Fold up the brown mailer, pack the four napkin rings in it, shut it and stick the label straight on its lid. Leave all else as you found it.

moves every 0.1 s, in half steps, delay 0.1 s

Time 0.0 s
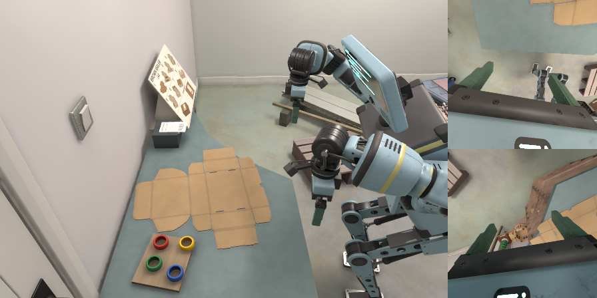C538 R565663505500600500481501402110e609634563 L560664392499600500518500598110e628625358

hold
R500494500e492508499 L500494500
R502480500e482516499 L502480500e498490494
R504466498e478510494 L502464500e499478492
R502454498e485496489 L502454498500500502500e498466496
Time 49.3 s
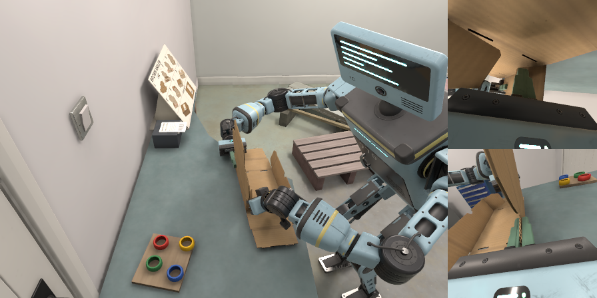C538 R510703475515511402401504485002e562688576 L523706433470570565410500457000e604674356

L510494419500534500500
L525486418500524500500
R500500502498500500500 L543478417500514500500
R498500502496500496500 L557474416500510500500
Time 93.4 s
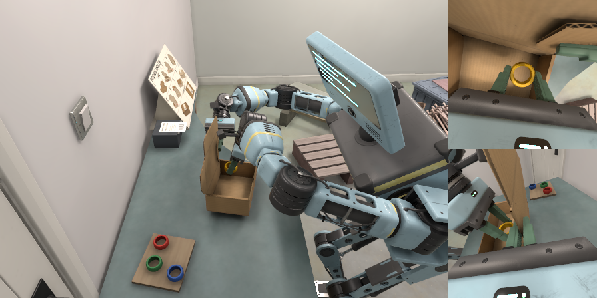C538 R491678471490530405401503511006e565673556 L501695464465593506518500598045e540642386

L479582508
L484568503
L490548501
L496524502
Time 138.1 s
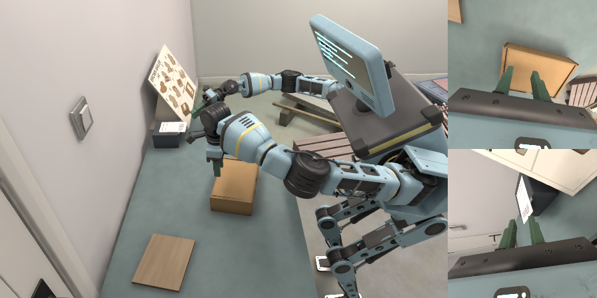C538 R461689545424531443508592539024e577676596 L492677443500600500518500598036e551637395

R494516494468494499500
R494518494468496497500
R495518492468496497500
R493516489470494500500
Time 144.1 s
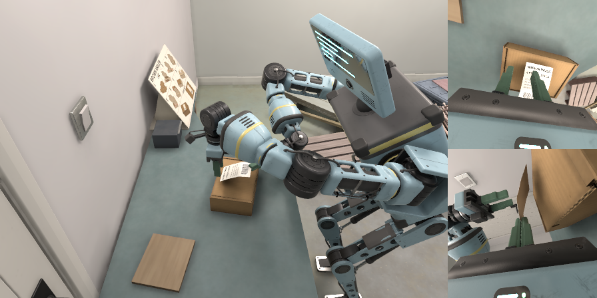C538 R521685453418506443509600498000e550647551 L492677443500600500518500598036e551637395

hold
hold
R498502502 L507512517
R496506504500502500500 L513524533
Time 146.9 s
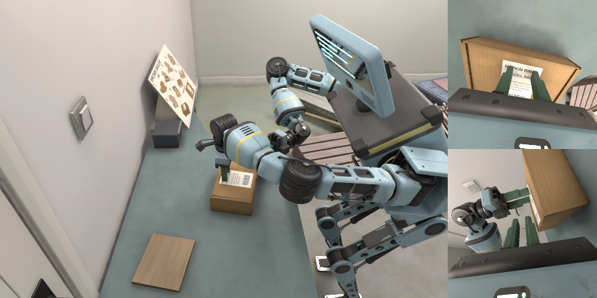C538 R527687474419507441509600499013e558647573 L498695456500600500519500598036e548645398

R469482592498484500500e610530629 L543496491
R469484588500486500500e608544607 L535512493
R481492557500490500500 L518524497
L506528498
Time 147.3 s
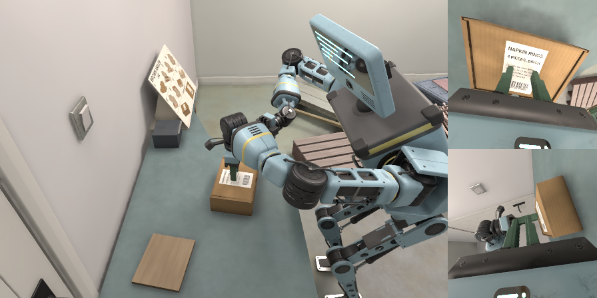C538 R520682495427505432508600498013e583652602 L507694454500600500518500598036e550644390

R498500498 L500520498
L500512498
L500498498
L504482496
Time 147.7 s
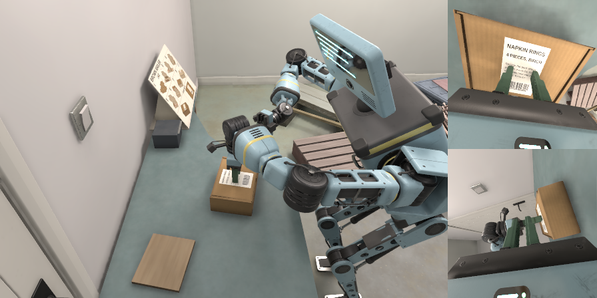C538 R520682496428505431508600498013e584652602 L507696454499600500519500598036e550645390

L525476494
L547484490
L545502492
L529514494
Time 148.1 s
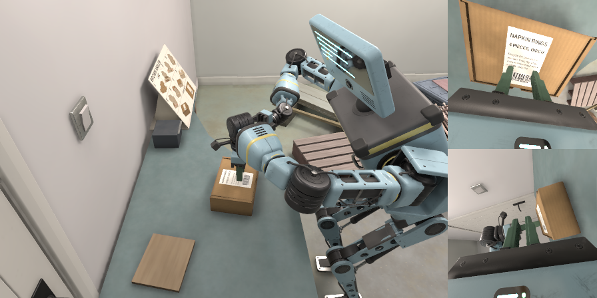C538 R520682496428505431508600498013e584652602 L514693453500600500519500598036e551643385

L514526499
L504528500
L500518500
hold
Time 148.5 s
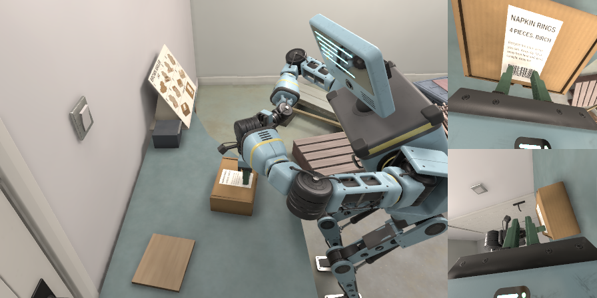C538 R520682496428505431508600498013e583652602 L517696453500600500518500598036e551645384

hold
hold
hold
L498476498e504480502
L495440492
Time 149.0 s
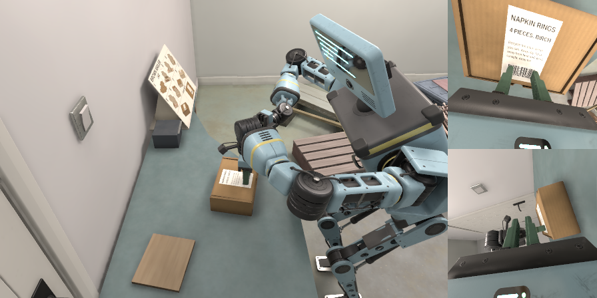C538 R520682496428505431508600498013e583652602 L517696452500600500519500598036e551645384

L486420479
L477426464
L469430455
L468432453
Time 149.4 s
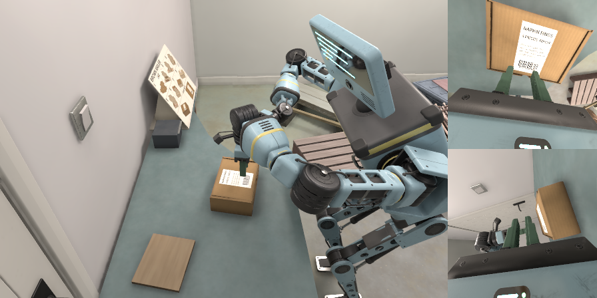C538 R520682496428505431508600498013e584652602 L513680447500600500518500598036e553638383

L468430451
L471436456
L482462473
L493488491
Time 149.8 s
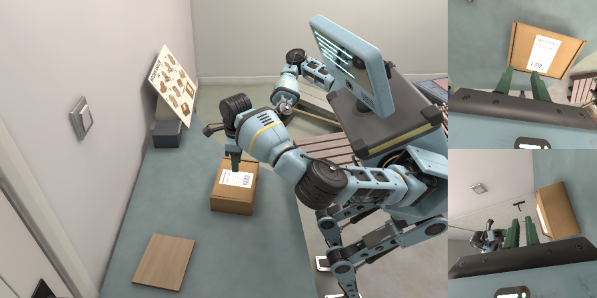C538 R520682496428505431508600498013e584652602 L507666437500600500518500598036e555632382

hold
hold
hold
hold
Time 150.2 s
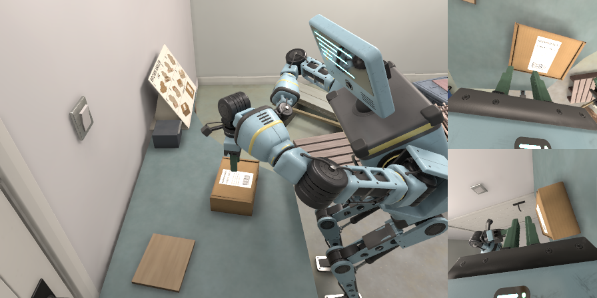C538 R520682496428505431509600498013e584652602 L506665437500600500519500598036e556632382

hold
hold
hold
hold
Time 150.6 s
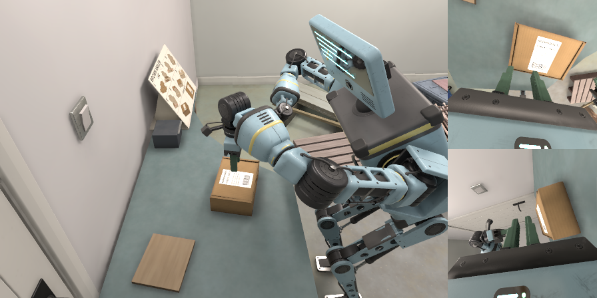C538 R520682496428505431509600498013e584652602 L506665437500600500519500598036e556632382

hold
hold
hold
hold
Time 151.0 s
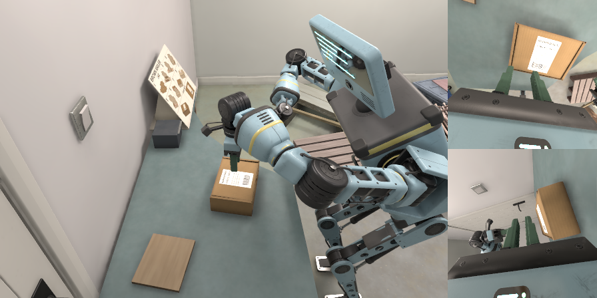C538 R520682496428505431509600498013e584652602 L506665437500600500519500598036e556632382

done
